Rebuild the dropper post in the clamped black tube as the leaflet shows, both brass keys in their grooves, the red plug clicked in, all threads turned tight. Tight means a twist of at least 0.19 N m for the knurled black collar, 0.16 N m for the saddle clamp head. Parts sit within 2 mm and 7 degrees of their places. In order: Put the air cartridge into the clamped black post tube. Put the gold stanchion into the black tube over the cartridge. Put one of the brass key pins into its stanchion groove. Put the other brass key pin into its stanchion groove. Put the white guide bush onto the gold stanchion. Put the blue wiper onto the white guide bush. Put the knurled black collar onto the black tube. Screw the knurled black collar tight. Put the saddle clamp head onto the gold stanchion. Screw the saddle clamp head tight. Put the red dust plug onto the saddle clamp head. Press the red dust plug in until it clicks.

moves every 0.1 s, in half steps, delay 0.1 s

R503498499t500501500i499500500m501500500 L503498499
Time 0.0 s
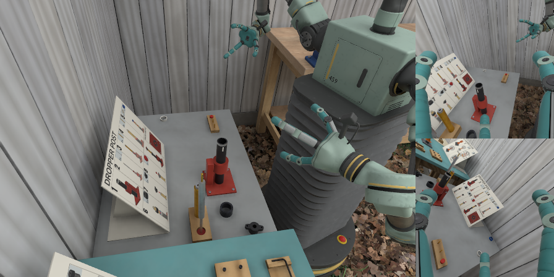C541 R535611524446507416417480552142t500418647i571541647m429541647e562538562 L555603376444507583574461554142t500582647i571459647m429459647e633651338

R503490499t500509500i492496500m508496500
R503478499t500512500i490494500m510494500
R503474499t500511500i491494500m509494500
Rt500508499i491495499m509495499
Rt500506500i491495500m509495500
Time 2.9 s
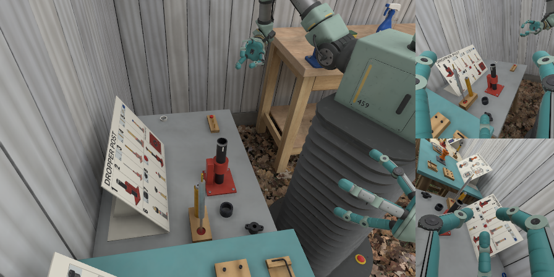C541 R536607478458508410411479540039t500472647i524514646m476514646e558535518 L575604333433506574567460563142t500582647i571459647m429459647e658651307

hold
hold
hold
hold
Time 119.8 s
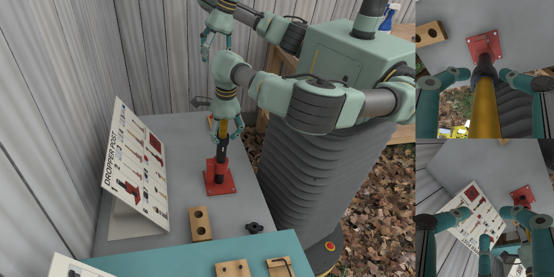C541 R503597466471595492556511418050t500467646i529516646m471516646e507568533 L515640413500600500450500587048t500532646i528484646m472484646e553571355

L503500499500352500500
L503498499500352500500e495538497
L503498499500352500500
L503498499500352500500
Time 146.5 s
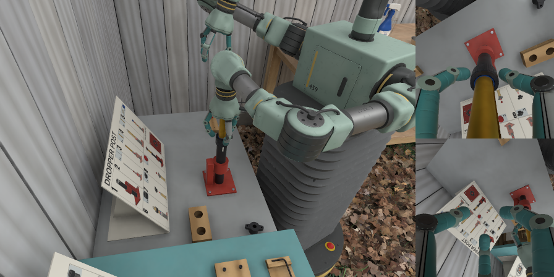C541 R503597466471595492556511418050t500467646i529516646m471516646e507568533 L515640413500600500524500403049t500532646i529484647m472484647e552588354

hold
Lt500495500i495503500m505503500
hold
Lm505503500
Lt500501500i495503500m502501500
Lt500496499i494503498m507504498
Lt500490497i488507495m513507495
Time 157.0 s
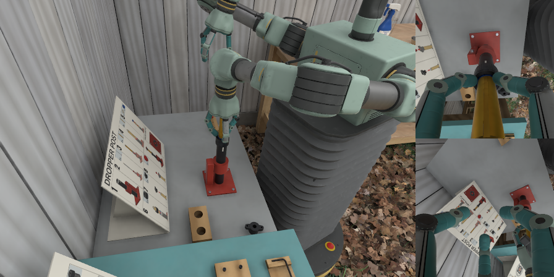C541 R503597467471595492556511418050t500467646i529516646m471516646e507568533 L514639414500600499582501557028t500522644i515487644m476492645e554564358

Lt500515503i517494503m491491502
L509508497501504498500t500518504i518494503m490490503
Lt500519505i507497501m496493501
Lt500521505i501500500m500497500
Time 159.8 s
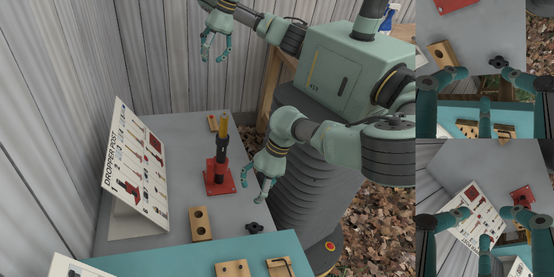C541 R503597466471595492556511418050t500467646i529516646m471516646e507568534 L540663373478596485588526540056t500536647i531482647m469482647e576573324

L523570470492502494500
L515540481495502497500
hold
L505504496
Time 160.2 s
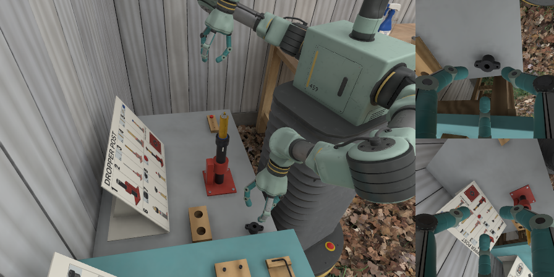C541 R503597466471595492556511418050t500467646i529516646m471516646e507568534 L544676367481596480590525537056t500536647i531482647m469482647e574581323

hold
hold
L499506497505500496500
L494516494511500491500
L489532488522498479500e527536475
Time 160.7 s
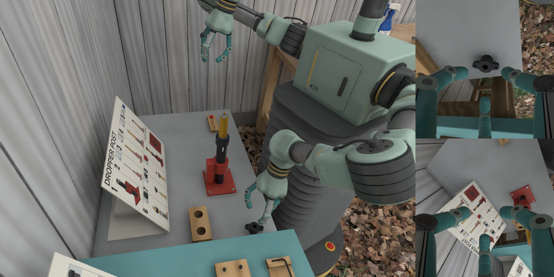C541 R503597466471595492556511418050t500467646i529516646m471516646e507568534 L544677367482596480590524536056t500536647i531482647m469482647e575581323

L485546483531498472500e531546472
L485558480531498472500
L487566479525498481500
L493560486515500488500
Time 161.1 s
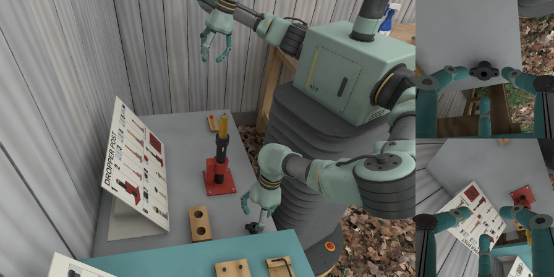C541 R503597466471595492556511418050t500467646i529516646m471516646e507568533 L543684365495600493592507539056t500536647i531482647m469482647e579587320

L498550492
L502530497
hold
hold
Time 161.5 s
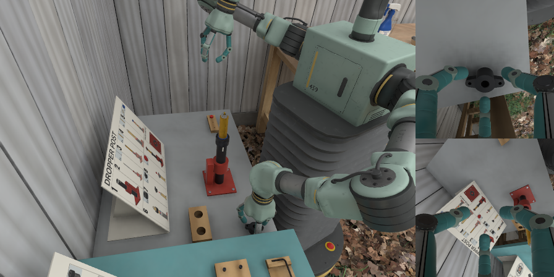C541 R503597466471595492556511418050t500467646i529516646m471516646e507568534 L542693363500600500592500540056t500536647i531482647m469482647e579594319

hold
hold
Lt500495500i495502500m504502500
hold
Lt500495500i496502500m504502500
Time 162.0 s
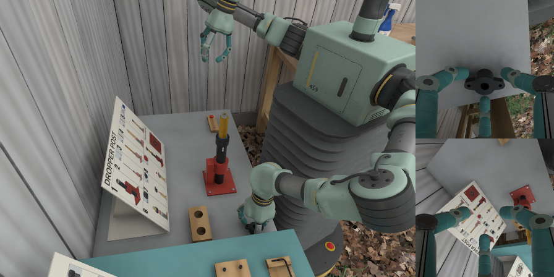C541 R503597466471595492556511418050t500467646i529516646m471516646e507568534 L542694363500600500592500540051t500534647i529483647m470483647e579595319

Lt500495500i496503500m504502500
Lt500495500i496503500m504502500
Lt500495500i496503500m504502500
Lt500495500i495502500m504503500
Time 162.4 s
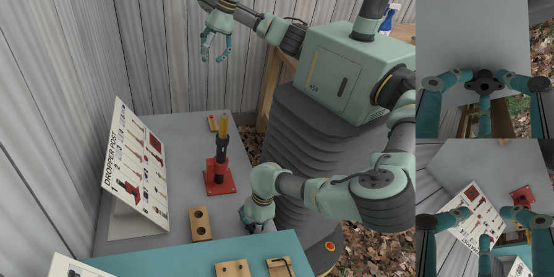C541 R503597466471595492556511418050t500467646i529516646m471516646e507568534 L542693363500600500592500540040t500527647i525486647m475486647e579595319

Lt500495500i495502500m504503500
Lt500495500i495502500m504503500
Lt500499500i499501500m501500500
Lt500495498i493504497m508504497
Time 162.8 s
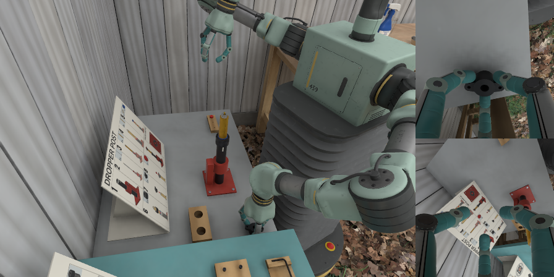C541 R503597466471595492556511418050t500467646i529516646m471516646e507568534 L542693363500600500592500540032t500523647i521488647m478488647e579594319

Lt500490495i487507493m514508493
Lt500489495i486507493m515509492
Lt500493497i490503496m513508494
L503488499i491500497
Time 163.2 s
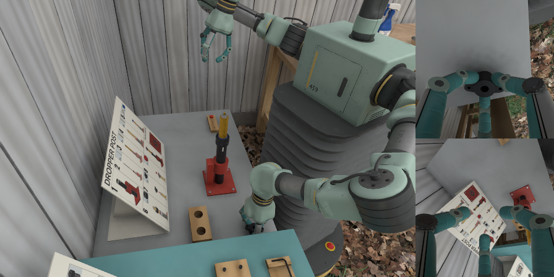C541 R503597466471595492556511418050t500467646i529516646m471516646e507568534 L542694363500600500592500540027t500520645i518492645m479488646e579595319

L503472499
L501452503501490503500
L497434512502474504500
L493418522503448507500
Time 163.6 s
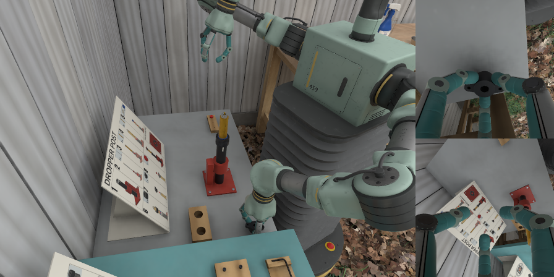C541 R503597466471595492556511418050t500467646i529516646m471516646e507568534 L541689363499600500591501542027t500520645i518491645m478488646e580592319

L486404532503420509500i490499497m513509494
L482394541505398511500
L477386548508386513500m514509493
L478382550511380512500t500493497i488501496m516510492
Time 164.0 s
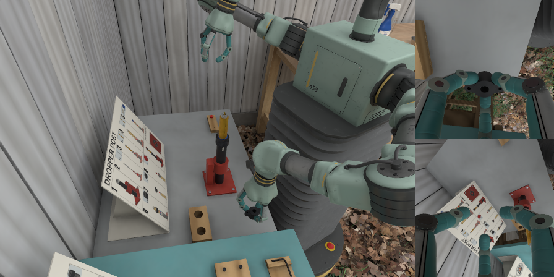C541 R504597466471595492556511418050t500467646i529516646m471516646e507568534 L539675368494600500565503576027t500520645i517491645m478488647e581587318

L477378552513376513500t500491497i487502495m518511491
L477378552515376513500t500491496i486502494m519511490
L477378552517376514500i487501495m518510491
L478378550520376513500
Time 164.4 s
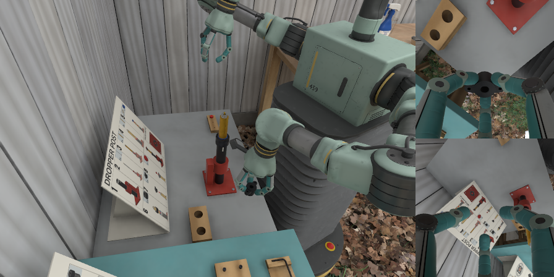C541 R503597466471595492556511418050t500467646i529516646m471516646e507568534 L534656377487599501504500600026t500519645i517491645m478488647e580581319

L478380550523376513500
L478380550527376514500
L477380552529378515500
L477380552532378514500
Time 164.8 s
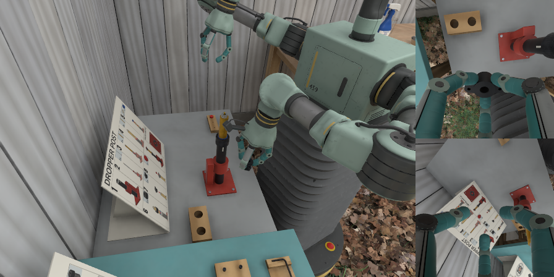C541 R503597466471595492556511418050t500467646i529516646m471516646e507568534 L530637385478598501441486580026t500519645i517490645m477488647e577576322

L475378551533380512500
L474380553535380509500
L474386557535380505500
L468400565532380492500t499493497i487501495m519510490
